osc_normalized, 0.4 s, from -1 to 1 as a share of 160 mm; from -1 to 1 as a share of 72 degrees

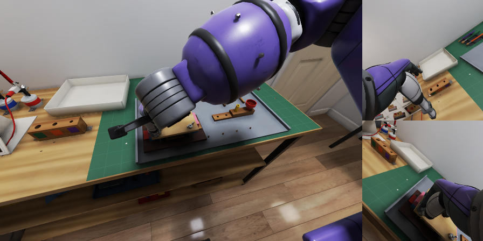R 430 6 103, 0 1 -100, 98 21 1, 0, tips 10 37 124, 20 38 120, 3 58 126, -14 59 123. L 477 354 327, 0 0 -100, -100 0 0, 96, tips 15 12 123, 21 -106 124, 4 -106 125, -13 -107 122. Base. Head -14 48. Camera 177 -18 420, 65 -16 -74, -24 -97 0

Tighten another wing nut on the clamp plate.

[0.013, 0.002, -0.003, -0.006, -0.001, -0.094, 1.00, 0.010, 0.002, 0.002, 0.000, 0.000, 0.000, 0.004, 0.005, 0.008, 0.000, 0.009, 0.002, 0.000, 0.000, 0.000, 0.000, 0.000, 0.000, -1.00, 0.000, 0.000, 0.000, 0.000, 0.000, 0.000, 0.000, 0.000, 0.000, 0.000, 0.000, 0.000, 0.000, 0.000, 0.000, 0.000, 0.000]
